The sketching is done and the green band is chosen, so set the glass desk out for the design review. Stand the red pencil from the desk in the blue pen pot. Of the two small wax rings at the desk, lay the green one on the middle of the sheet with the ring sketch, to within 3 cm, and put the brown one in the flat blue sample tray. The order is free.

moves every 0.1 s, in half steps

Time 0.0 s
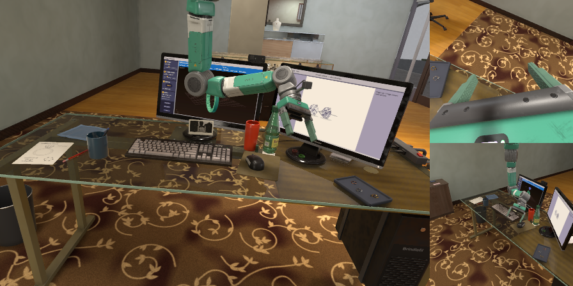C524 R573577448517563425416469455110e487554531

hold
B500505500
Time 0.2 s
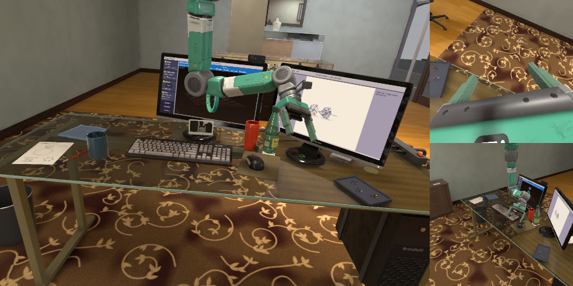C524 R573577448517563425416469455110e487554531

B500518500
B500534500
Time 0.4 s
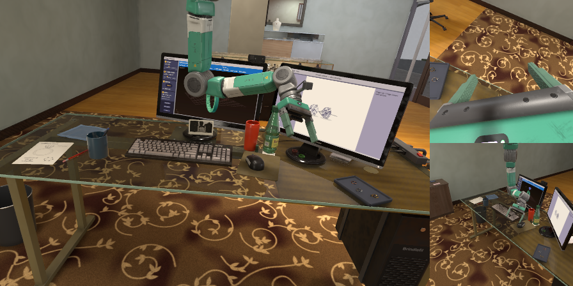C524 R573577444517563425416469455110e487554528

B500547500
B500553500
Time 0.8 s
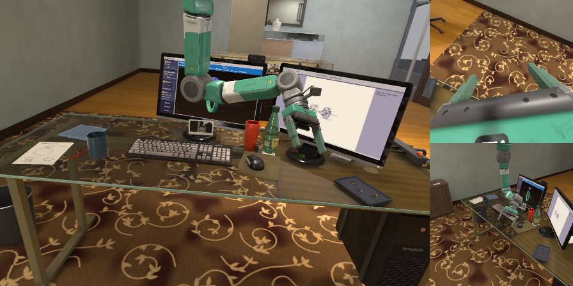C524 R572576422517563424416469455110e486554508

B500525500
hold
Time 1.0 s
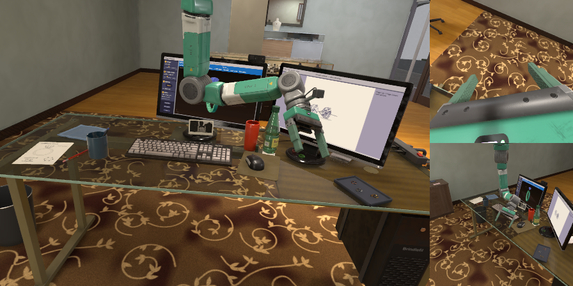C524 R572576417517563425416469455110e486554501

hold
hold
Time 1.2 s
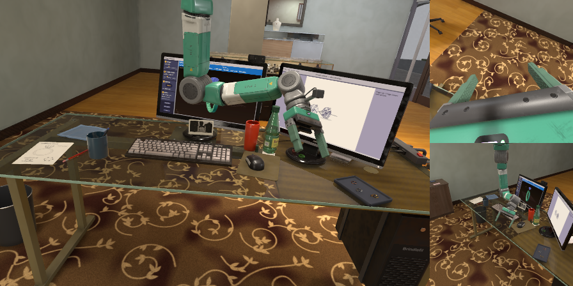C524 R572577418517563425416469455110e486554501

hold
hold
hold
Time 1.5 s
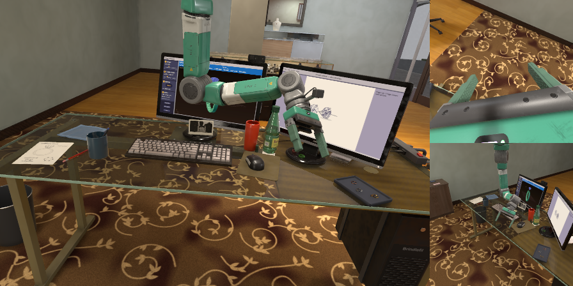C524 R572577418517563425416469455110e486554501

R504502522508504497460
R511502547514510492460
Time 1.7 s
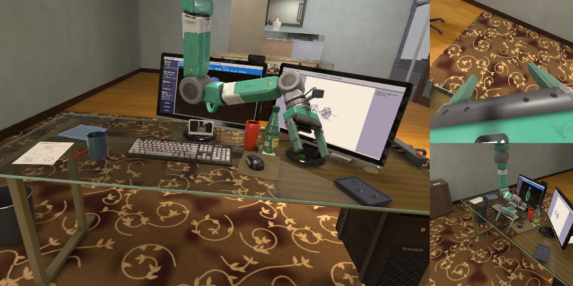C524 R572577419517564425416470455108e486554501

R517504575523514487460
R520506591529518485460
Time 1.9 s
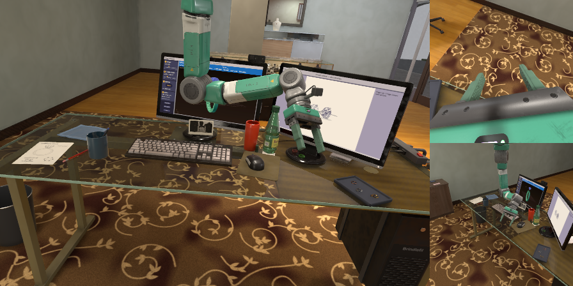C524 R573577426516569429413477457068e486554502

R521506600533520484474
R524506603535520486500
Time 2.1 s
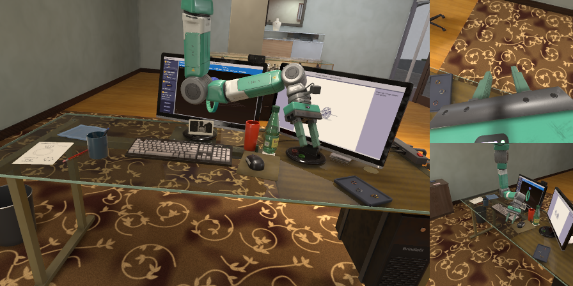C524 R576578436516575436409486461042e487554501

R524506603535520486500
R525506604536522488500
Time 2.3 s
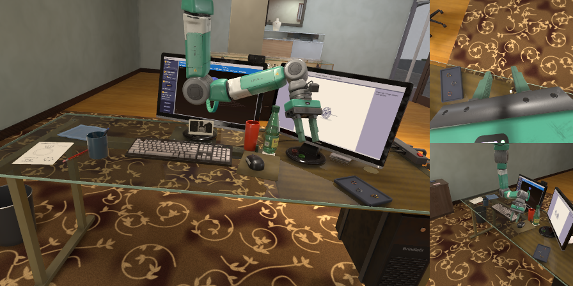C524 R578578446516581444406495466042e488554500

R525506604536522488500
R527504603535522490500
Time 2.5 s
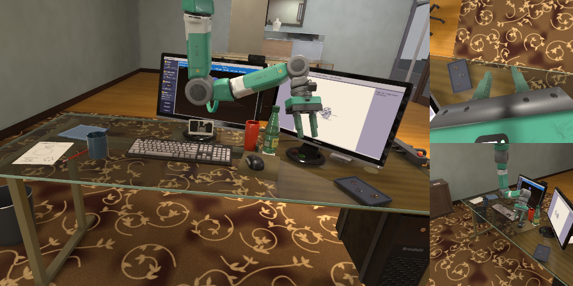C524 R581578456516586452404503473042e490554499

R525506602537520492500
R525504602538520493500
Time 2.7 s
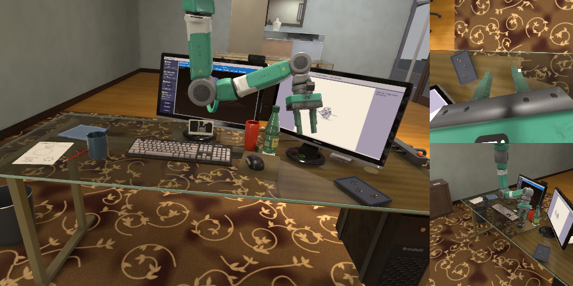C524 R583579466515591461402508481042e493554496

R524504600539520495500
R524504603538520496500
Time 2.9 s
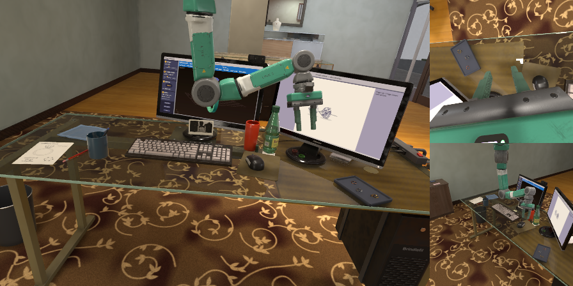C524 R586579476515595472401512489042e496554493

R526504606537522499500
R527502610538522501500e544492469
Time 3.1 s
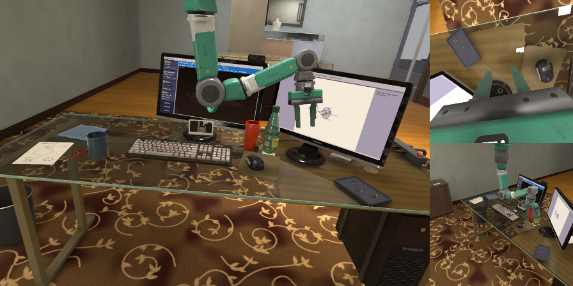C524 R588580486514597482401514498042e499553489

R528500612540520502500
R528500615540520502500
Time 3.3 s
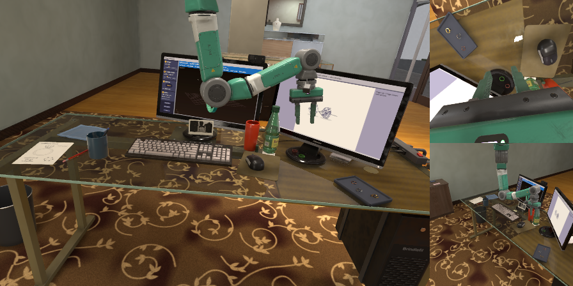C524 R591580497513599494401513507042e504552486

R528500615538520503500e546486472
R528500618538520503500e550484467
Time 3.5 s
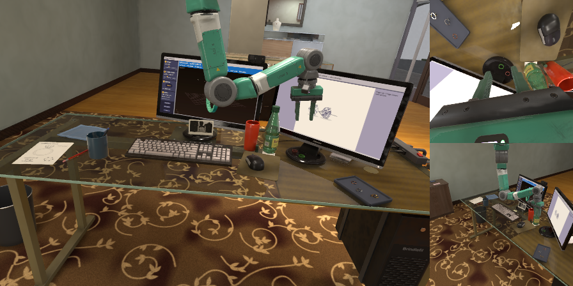C524 R594580508512599505402511515042e508551484

R528500615538520506500e550480464
R524500610536520508500e548480471
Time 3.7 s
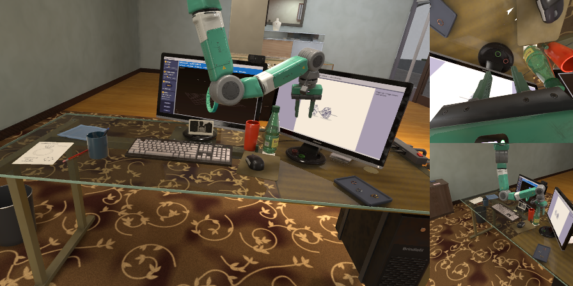C524 R596580520511598516403507523042e513549480

R522498587529516505500e538484481
R515498562522512503500e524490489
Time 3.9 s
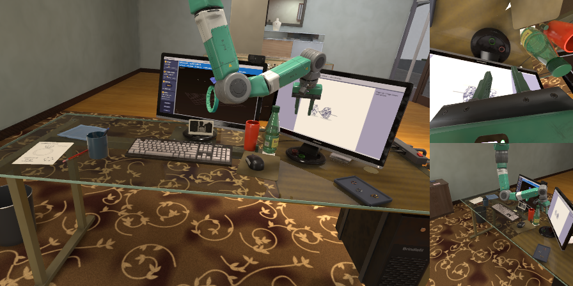C524 R598580529510596525404502529042e518547478

R508498534e510496497
hold
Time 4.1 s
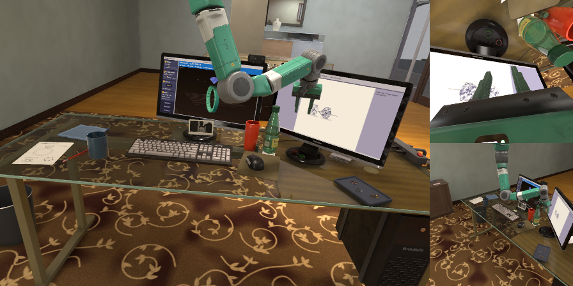C524 R599580533510595529405500532042e519547478

hold
hold
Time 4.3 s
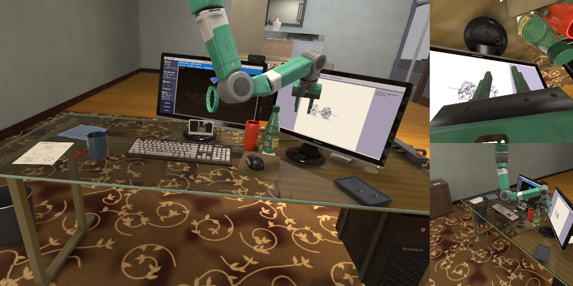C524 R599580533510595530405500532042e519547478

hold
hold
R500504500
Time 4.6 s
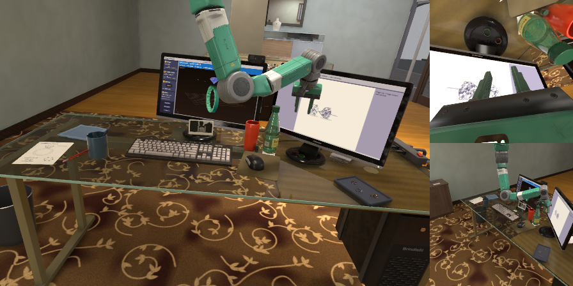C524 R600580533510595530405500532042e519547478

R500514500e500512500
R500528500e500528500
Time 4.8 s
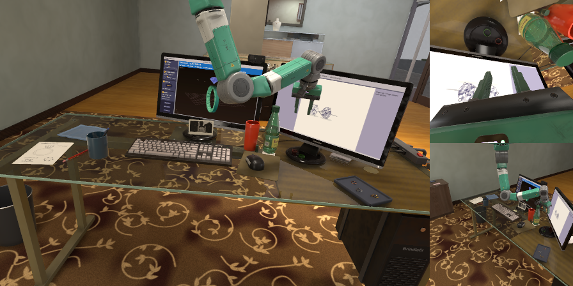C524 R600581533510595530405500532042e519547478

R500542500e500542500
R500554500e497548500
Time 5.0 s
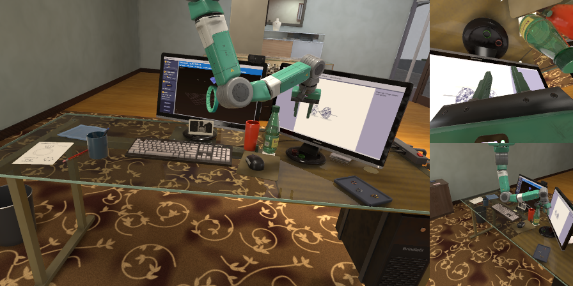C524 R600586533510595530405500532042e519551478

R500558500e496548501
R499552498e497546500
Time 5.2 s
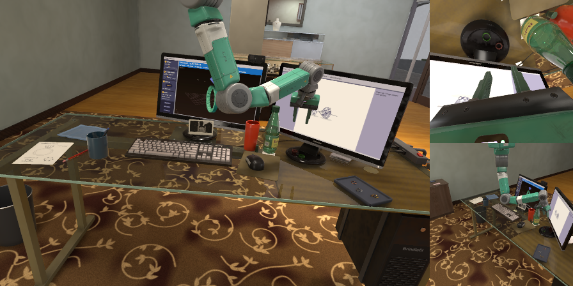C524 R600592533510595530405500532042e519556478

R500544500e500544500
R500542500e500544500
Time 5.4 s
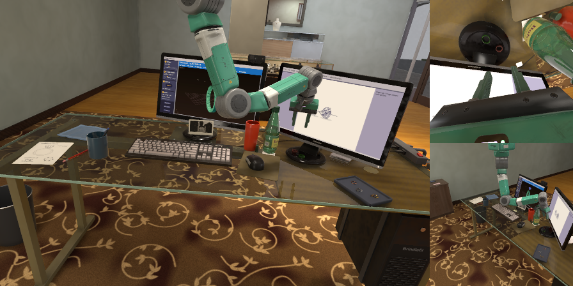C524 R600596533510595530405500532042e518561478

R501542502e500544500
R500542500e500544500
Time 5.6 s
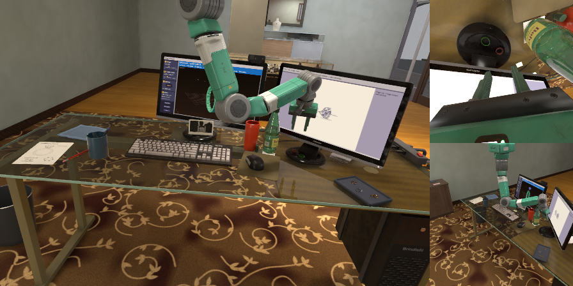C524 R600601533510595530405500532042e518565478

R500544500e500544500
R500542500e500544500
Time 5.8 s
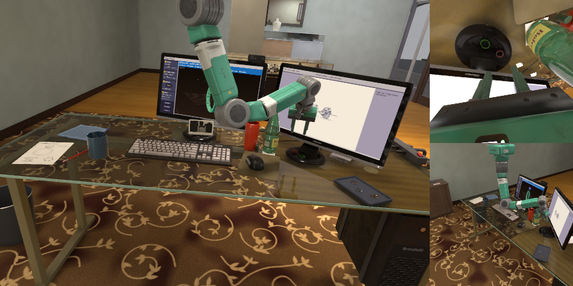C524 R600605533510595530405500532042e518569478

R500544500e500544500
R500540500e502544499
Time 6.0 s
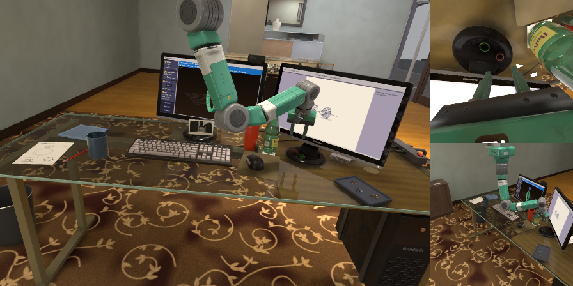C524 R600609533510595530405500532042e518574478

R500532500e503544498
R500518500e504530499
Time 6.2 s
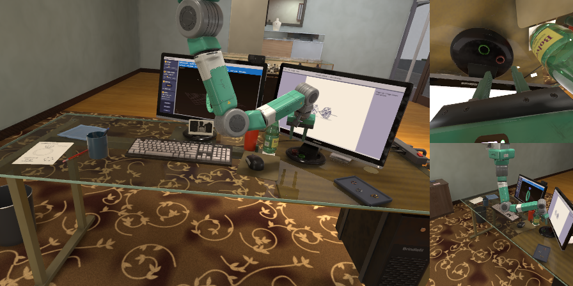C524 R600612533510595530405500532042e519578478

R500506500
hold
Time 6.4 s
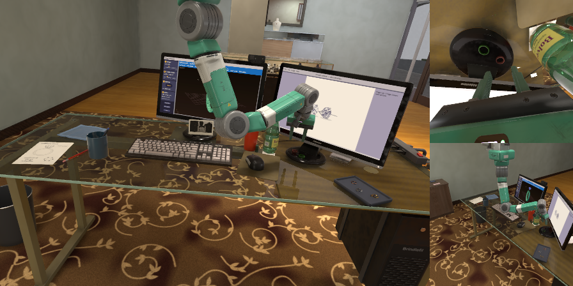C524 R600612533510595530405500532042e519580478

hold
hold
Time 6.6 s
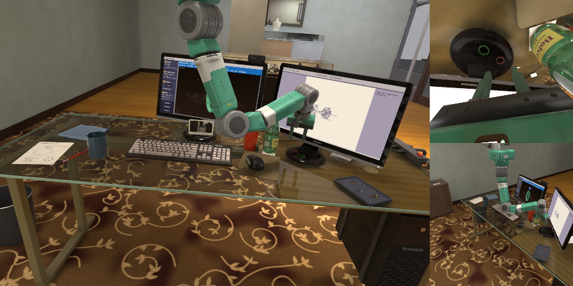C524 R600612533510595530405500532042e519579478

R502518506501500502497
R505536509501500502496
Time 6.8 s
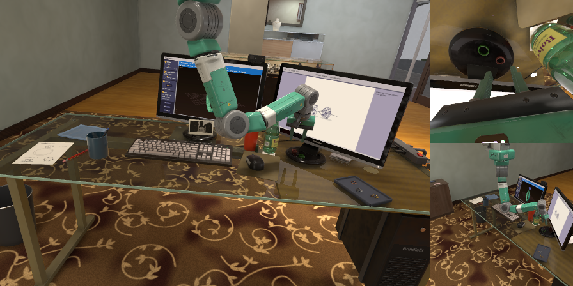C524 R600614534510595531405499532038e519579478

R505550514
R505554514500502500497
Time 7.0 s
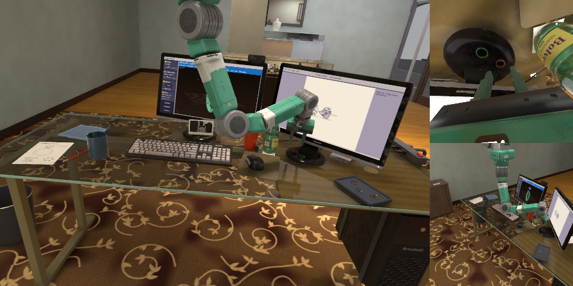C524 R600619535510595531405499532035e519580479

R505548514
R504538512
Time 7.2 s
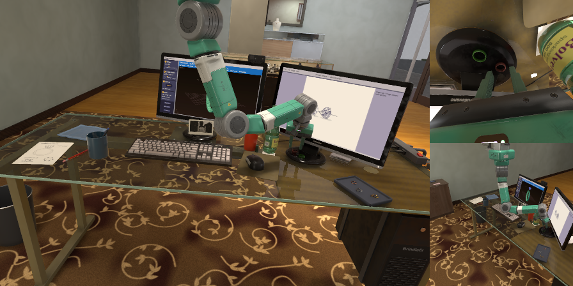C524 R601624536510595531405499532035e519580479

R503530510
R502526509
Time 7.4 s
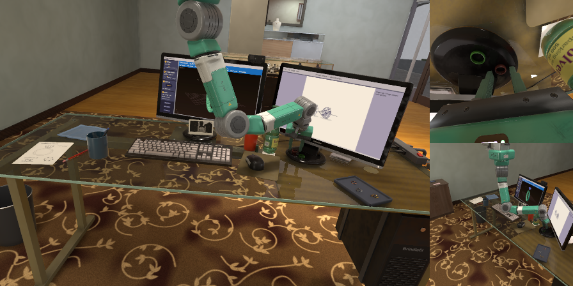C524 R601627537510595531405499532035e519580480

R501516504
R501506502
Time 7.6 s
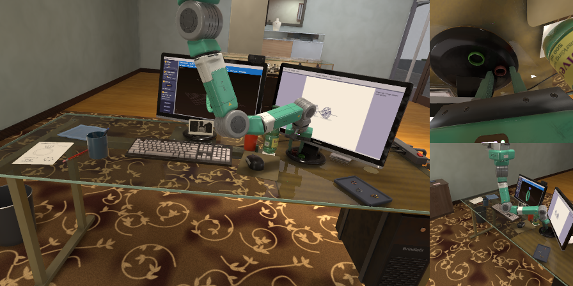C524 R601628538510595531405499532035e519580480

R501504502499500498497
hold
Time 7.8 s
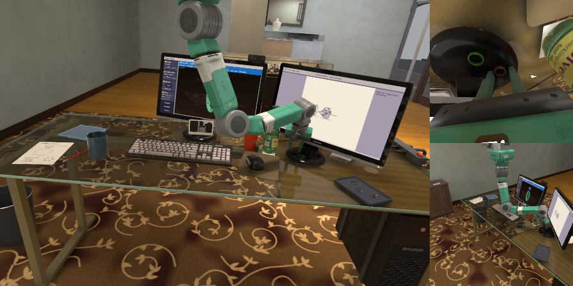C524 R601628538510595530405499532033e519580480

R503504500502500499497
R503504500502500499500
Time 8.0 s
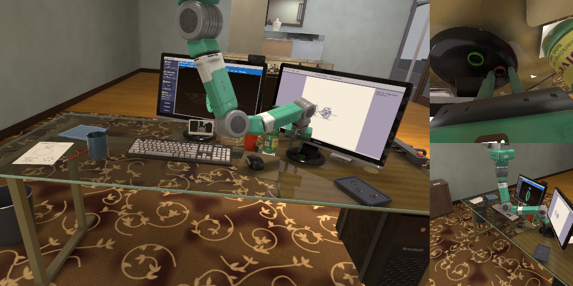C524 R601628538509595531405499532030e519580480

R503504500500500497497
R503504500499500498500
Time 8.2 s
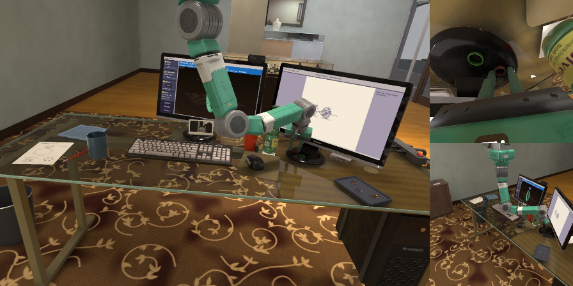C524 R601628538510595531405499532027e519580480

R504504499499500498497
hold
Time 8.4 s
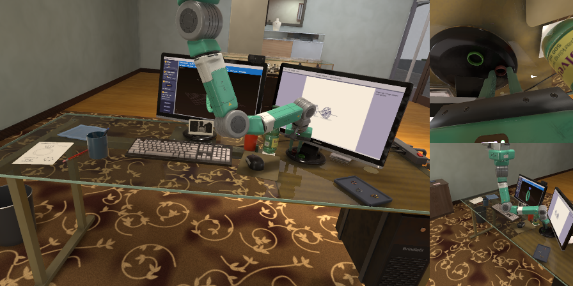C524 R601628538509595531405499532025e519580480

R504504499500502497497
hold
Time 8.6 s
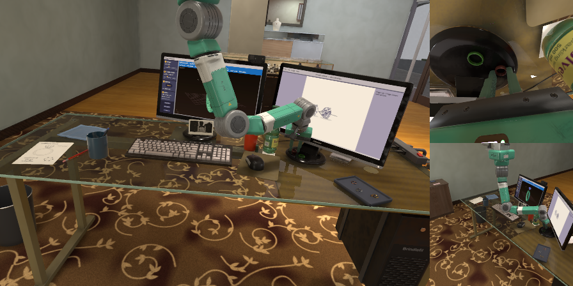C524 R601628538510595531405499532023e519580480

hold
hold
R502480493
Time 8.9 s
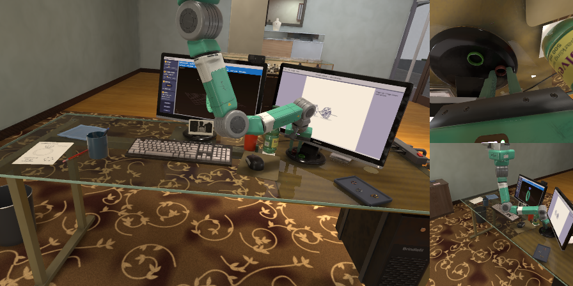C524 R601628538510595531405499533023e519580480

R502456483
R510434464500508500500
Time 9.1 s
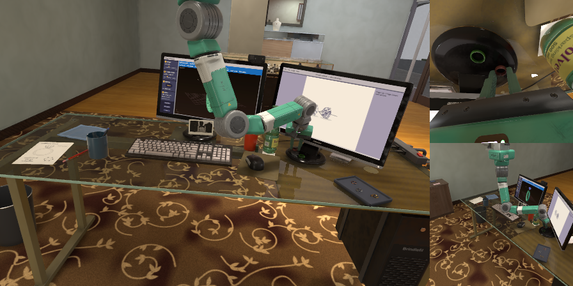C524 R601624537510595531405500533023e519580479

R520432447500516500500
R538444425502526499500
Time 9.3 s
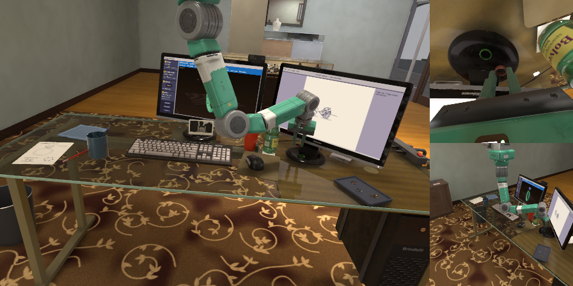C524 R603617532512595530407500537023e520579477

R552462410502536499500
R561478402502540499500
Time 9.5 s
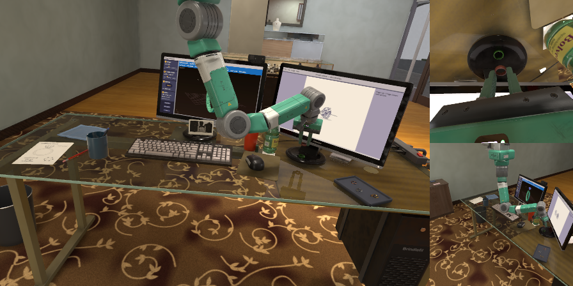C524 R607613523516594529412500548023e520578475

R564486406500542497500
R562490407500542497500
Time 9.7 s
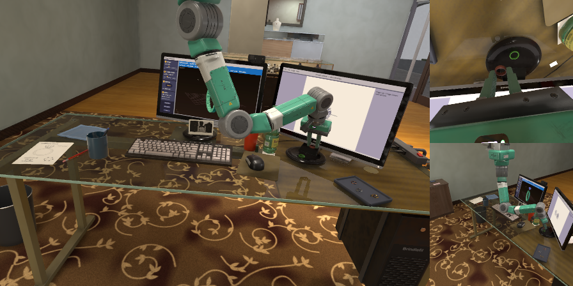C524 R614611514520594527420500560023e522577472

R559490406502542499500
R562490404502542499500e521484481
